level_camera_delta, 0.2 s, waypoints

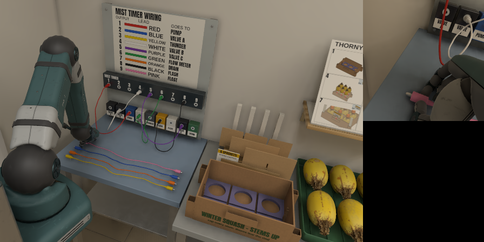R -382 783 1013, -41 89 20, 45 0 89, 1, tips 18 34 106, 19 57 107, 6 44 69. Camera 779, 4 52 85, 100 -9 0

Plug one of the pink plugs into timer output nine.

R499500499498500500499t500507497i501493497m500500497
